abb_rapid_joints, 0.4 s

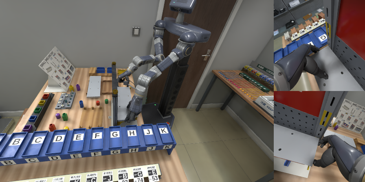R joints -66 57 50 56 -55 -62 55, 563 183 962, 7 32 -95, 95 -32 -4, 56, tips 15 11 125, 24 82 125, 6 82 125, -10 40 66, -22 39 60. L joints 7 55 43 61 -32 -72 32, 620 486 975, 26 -27 -93, -35 -92 17, 90, tips 15 7 125, 24 -98 126, 6 -98 126, -9 -40 65, -21 -39 60. Torso joints 656. Base. Camera 832 1025 1610, -34 -72 -61, -93 36 10
T_ROB_R: MoveAbsJ [-66.4,56.7,49.7,56.2,-55.1,-62.0,54.9], vmax, fine, tool0;
T_ROB_R: g_MoveTo 56.4;
T_ROB_R: Set_thumb [14.7,10.6,124.7];
T_ROB_R: Set_index [23.7,82.2,125.2];
T_ROB_R: Set_middle [6.3,81.9,125.0];
T_ROB_R: Set_ring [-10.1,40.4,66.2];
T_ROB_R: Set_little [-21.6,39.5,59.5];
T_ROB_L: MoveAbsJ [7.3,55.1,43.1,61.3,-31.7,-71.8,31.7], vmax, fine, tool0;
T_ROB_L: g_MoveTo 90.4;
T_ROB_L: Set_thumb [15.1,7.0,124.5];
T_ROB_L: Set_index [23.5,-98.5,125.7];
T_ROB_L: Set_middle [5.8,-98.3,125.6];
T_ROB_L: Set_ring [-9.4,-39.7,65.4];
T_ROB_L: Set_little [-21.4,-39.0,59.9];
Set_torso [655.6];
Set_base [0.0,0.0,0.0];

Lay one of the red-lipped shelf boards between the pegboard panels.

T_ROB_R: MoveAbsJ [-66.5,56.9,49.3,55.7,-55.8,-61.8,56.6], vmax, fine, tool0;
T_ROB_R: g_MoveTo 47.6;
T_ROB_R: Set_thumb [15.4,16.3,124.3];
T_ROB_R: Set_index [23.4,79.6,125.6];
T_ROB_R: Set_middle [6.3,78.9,125.0];
T_ROB_R: Set_ring [-10.0,40.4,61.5];
T_ROB_R: Set_little [-20.6,39.5,56.5];
T_ROB_L: MoveAbsJ [7.3,55.2,43.1,60.7,-31.3,-72.2,31.4], vmax, fine, tool0;
T_ROB_L: g_MoveTo 74.4;
T_ROB_L: Set_thumb [15.0,7.1,124.7];
T_ROB_L: Set_index [22.6,-82.9,127.8];
T_ROB_L: Set_middle [5.9,-97.1,125.6];
T_ROB_L: Set_ring [-9.4,-39.7,65.5];
T_ROB_L: Set_little [-21.1,-38.4,59.8];
